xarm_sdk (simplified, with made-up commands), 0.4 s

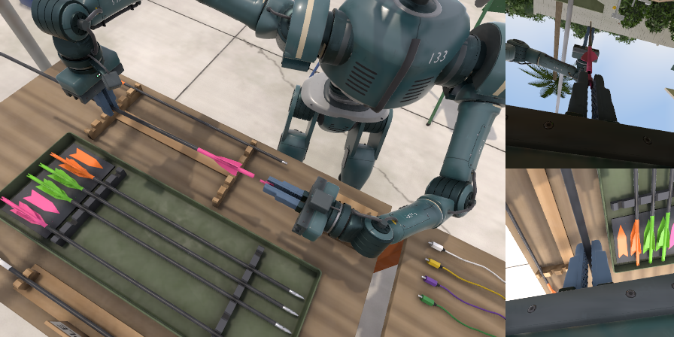R 292 -605 1018, 0 1 -100, 95 -30 0, 7. L 411 -222 1026, -30 -95 0, 95 -30 0, 7. Base. Camera 664 -260 1517, -50 -1 -87, -17 98 9
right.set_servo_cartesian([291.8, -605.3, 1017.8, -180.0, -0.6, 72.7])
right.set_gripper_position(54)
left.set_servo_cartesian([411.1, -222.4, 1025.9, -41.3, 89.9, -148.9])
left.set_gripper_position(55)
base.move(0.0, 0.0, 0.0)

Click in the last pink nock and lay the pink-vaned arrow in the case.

right.set_servo_cartesian([291.8, -605.3, 1018.0, -180.0, -0.5, 72.7])
right.set_gripper_position(0)
left.set_servo_cartesian([409.8, -226.3, 1026.8, -89.9, 83.7, -197.5])
left.set_gripper_position(0)
base.move(0.1, 0.1, 0.0)
